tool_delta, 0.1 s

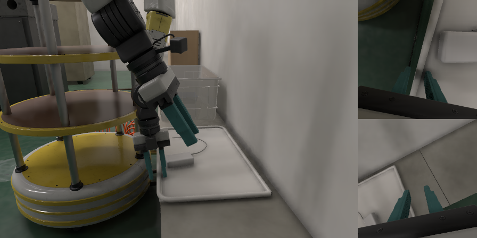R 24 204 475, 50 86 0, -14 8 -99, 32. L -72 432 684, 13 98 -11, 99 -13 9, 32. Camera 450, 0 33 94, 100 1 0

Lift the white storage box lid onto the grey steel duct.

R500500500500500500500 L501500499500500500501
